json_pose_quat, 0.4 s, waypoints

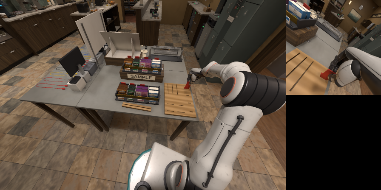R 795 58 98, 6 2 -100, 96 28 7, 13, tips 21 49 177, 34 83 178, 9 83 178, -14 57 93, -31 55 85. Base. Camera 12 188 712, 58 26 -77, 41 -91 0
{"arm": {"position": [0.795, 0.058, 0.098], "rotation": [0.019, 0.598, 0.801, 0.027], "gripper": 0.013, "thumb": [0.021, 0.049, 0.177], "index": [0.034, 0.083, 0.178], "middle": [0.009, 0.083, 0.178], "ring": [-0.014, 0.057, 0.093], "little": [-0.031, 0.055, 0.085]}, "base": [0.000, 0.000, 0.000]}

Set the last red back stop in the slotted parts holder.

{"arm": {"gripper": 0.000, "thumb": [0.021, 0.056, 0.177], "index": [0.034, 0.074, 0.179], "middle": [0.009, 0.074, 0.178], "ring": [-0.014, 0.058, 0.093], "little": [-0.030, 0.055, 0.084]}, "base": [0.000, -0.001, 0.000]}
